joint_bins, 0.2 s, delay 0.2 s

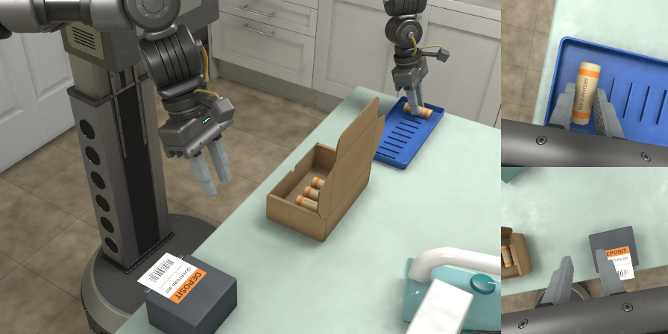R joints 125 49 -117 107 -71 6 -38, 568 -365 274, 34 2 -94, 7 -100 0, 30. L joints 92 49 -119 91 -48 -13 -45, 601 406 26, 34 3 -94, 7 -100 0, 24. Torso joints 782. Base. Camera 1031 -893 863, -47 62 -62, 80 60 0

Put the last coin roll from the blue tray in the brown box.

128 128 128 128 128 128 128 70 135 127 131 135 118 128 136 29 128 128 128 128
